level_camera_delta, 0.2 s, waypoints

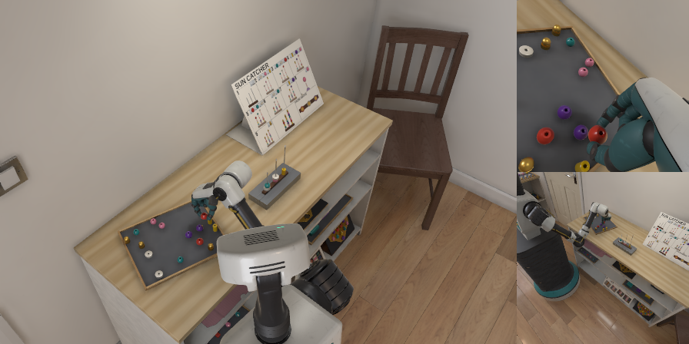R -171 1177 948, -6 99 -12, -89 0 45, 9, tips 15 30 125, 15 63 125, 6 45 63, -10 42 56, -22 42 51. Base. Camera 2063, 0 72 70, 100 0 0

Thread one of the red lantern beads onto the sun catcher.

R540481536500502500491t500509498i501492498m500500500r500500500l501499500 B500500500
